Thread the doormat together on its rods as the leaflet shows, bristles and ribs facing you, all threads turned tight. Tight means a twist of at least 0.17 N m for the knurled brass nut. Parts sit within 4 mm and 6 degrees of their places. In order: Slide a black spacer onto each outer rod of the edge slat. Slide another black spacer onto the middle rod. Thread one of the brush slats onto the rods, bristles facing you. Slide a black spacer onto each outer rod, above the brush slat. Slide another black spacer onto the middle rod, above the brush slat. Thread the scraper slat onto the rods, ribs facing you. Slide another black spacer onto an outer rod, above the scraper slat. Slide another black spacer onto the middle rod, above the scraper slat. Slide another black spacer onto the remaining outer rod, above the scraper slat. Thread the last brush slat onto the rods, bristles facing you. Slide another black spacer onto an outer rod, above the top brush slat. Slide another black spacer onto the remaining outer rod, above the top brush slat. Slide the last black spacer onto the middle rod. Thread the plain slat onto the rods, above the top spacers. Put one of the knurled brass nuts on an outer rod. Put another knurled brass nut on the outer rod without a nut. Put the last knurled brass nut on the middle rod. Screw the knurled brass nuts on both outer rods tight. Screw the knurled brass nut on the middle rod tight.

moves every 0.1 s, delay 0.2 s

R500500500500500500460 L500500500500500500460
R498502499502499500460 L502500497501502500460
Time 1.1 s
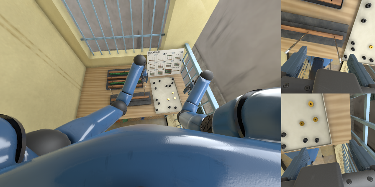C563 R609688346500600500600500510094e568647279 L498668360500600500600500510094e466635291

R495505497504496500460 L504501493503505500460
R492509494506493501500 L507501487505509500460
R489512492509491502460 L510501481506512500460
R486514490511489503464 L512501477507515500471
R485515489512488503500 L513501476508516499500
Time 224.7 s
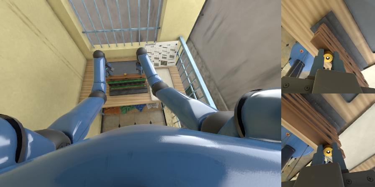C564 R500680390500600500566500575020e528623315 L426679383500600501581500558021e436628303

R500499501500554500500 L501499497499555500500
R500499501500554500500 L501499497499555500500
R500499501501555500500 L501499497499555500500
R500499501501555499500 L500499497499555500500
R500499501500554499500 L500499498499555501500
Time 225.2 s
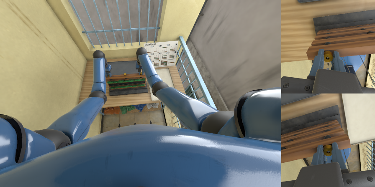C564 R500680390500600499598500481020e528622315 L426679383500600501591500459021e436628303

R500499501500554500500 L499499498499555501500
R500499500501555500500 L499499498499555500500
R500499500501555499500 L499499498499555500500
R500499500500554499500 L499499498500555500500
R500499500500554500500 L499499498500555500500
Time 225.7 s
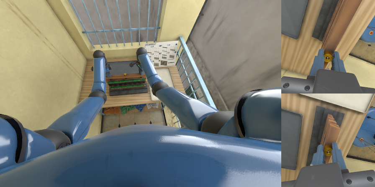C564 R500680390499600500533500406020e528622315 L426679383500600500511500401021e436627304

R500499500500555500500 L499499498500555501500
R500499500500555500500 L499499499500555501500
R500499500500554500500 L499499499500555500500
R500499500500542499500 L499499499500543500500
R500499500500520499500 L499499499500520500500
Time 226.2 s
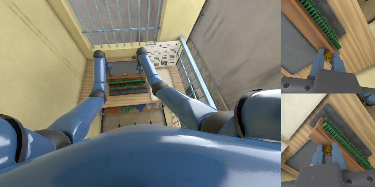C564 R500680391499600500435499424020e528622316 L426679383500600500420500440021e436627304

R500499500501505500500
hold
L500499499500500500500
R500499500500500500511 L500499499500500500510
hold
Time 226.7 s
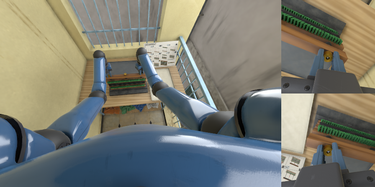C564 R500680391500600500417500445020e528622316 L426679383500600500406500465021e436628304

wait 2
R500499499
hold
R500500499500487500500 L500499500500488500500
R500500500500465500500 L500499500500466500500
R500500500500451500500 L500500500500450500500
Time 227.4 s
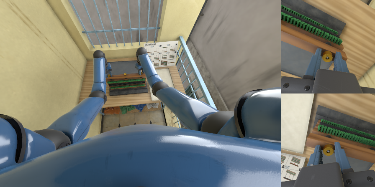C563 R500679391500600500418500442031e528622316 L426679383500600500407500463031e436628304

R500499500500446500500 L500500500500446500500
R500499499500446500500 L500499500500446500500
R500499499500446500500 L500499499500445500500
R500500499500445500500 L500500499500445500500
R500500500500445500500 L500500500500446500500
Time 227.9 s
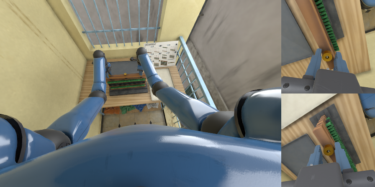C563 R500679391500600500498500400031e528622316 L426678383500600500475500403031e436628304

R500500500500446500500 L501500500500446500500
R500499500500446500500 L501499500500445500500
R500499500500446500500 L500499499500445500500
R500500499500446500500 L500499500500446500500
R500500499500445500500 L500500500500446500500
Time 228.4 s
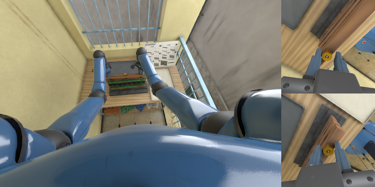C563 R500679391500600500585500448031e528622316 L426678383500600500571500430031e436628304

R500500500500445500500 L500500500500446500500
R500499500500446500500 L500500499500445500500
R500499500500446500500 L500500499500445500500
R500500500500445500500 L500500500500446500500
R500500500500445500500 L500499500500446500500
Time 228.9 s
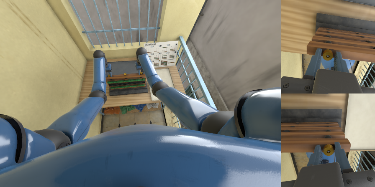C563 R500679391500600500588500547031e528622316 L426679383500600500597500526031e436628304

R501499499500446500500 L500499500501446500500
R500499499500446500500 L500499500501445500500
R500500500500445500500 L500500499500445500500
R500500500500445500500 L500499499500446500500
R500500500500446500500 L500500500500446500500
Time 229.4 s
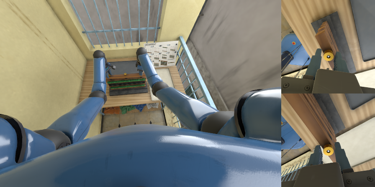C563 R500679391500600500504500600031e528622316 L426678383500600500526500596031e436628304

R500499500501446500500 L500500500500445500500
R500499500501446500500 L500499500500445500500
R500500499500445500500 L500499499501446500500
R500500499500445500500 L500500499501446500500
R500499500500446500500 L500500500500445500500
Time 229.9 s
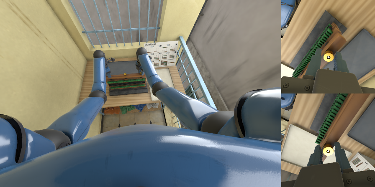C563 R500679391500600500416500554031e528622316 L426678383500600500430500572031e436628304

R500499500500458500500 L500499500500458500500
R500499500500480500500 L500500500500480500500
hold
hold
R500500499500500500483 L500499499500501500483
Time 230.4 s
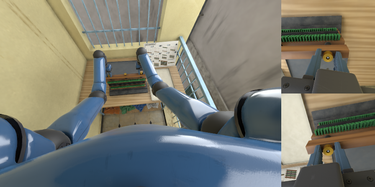C563 R500679391500600500401500487031e528622316 L426679383500600500400500510031e436628304

hold
hold
hold
hold
L501500500
R500500500500513500500 L501500500500512500500
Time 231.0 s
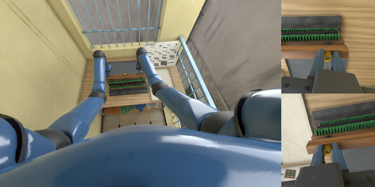C563 R500679391500600500401500487021e528622316 L426678383500600500401500511021e436628304

R500500500500535500500 L501500500500534500500
R500500500500549500500 L501500500500550500500
R500500500500554500500 L501500500500555500500
R500499500500554500500 L502500500500555500500
R500499500500554500500 L502500499500555500500
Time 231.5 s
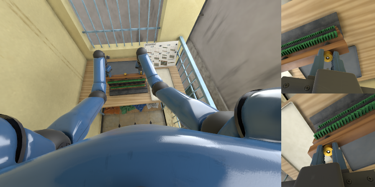C563 R501679391500600500409500541021e528622316 L426679383500600500420500560020e436628304

R500499500500555500500 L502500499500555500500
R500499500500555500500 L502500499499556499500
R500499500500554500500 L503499498499556499500
R501499500500554500500 L502499498500555500500
R501499500500555500500 L502499498500555500500
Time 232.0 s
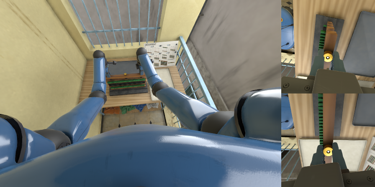C563 R500679391500600500489500599021e528623315 L426679383500600500512500599020e436628304

R501499500500555500500 L502499498499555500500
R501499500500554500500 L501499498499555500500
R500499500500555500500 L501499498499556500500
R500499501500555500500 L501499498499555500500
R500499501500554500500 L501499498499555500500
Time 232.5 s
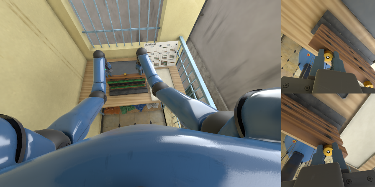C564 R500679391500600500574500568021e528623315 L426679383500600501587500550020e436628303

R500499500500554500500 L501499498499555500500
R500499500500555500500 L501499498499555500500
R500499500500555500500 L500499498499556500500
R500499500500554500500 L500499498499555500500
R500499500500555499500 L500499498499555500500
